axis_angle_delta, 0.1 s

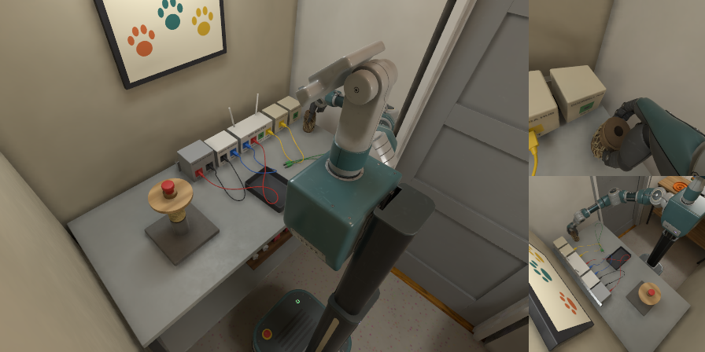R 577 -621 89, 17 11 -98, 50 -87 -1, 51, tips 15 10 124, 24 77 125, 7 76 125, -10 41 57, -22 41 52. Base. Camera -142 439 961, 48 -49 -73, -70 -71 2

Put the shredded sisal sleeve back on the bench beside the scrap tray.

position: 0.0 0.3 1.4; gripper: 3.6; thumb: 0.1 1.5 -0.2; index: -0.1 -0.7 -0.1; middle: 0.0 -0.8 -0.2; ring: 0.0 0.0 0.0; little: 0.0 0.1 -0.1
base: 0.0 0.0 0.0
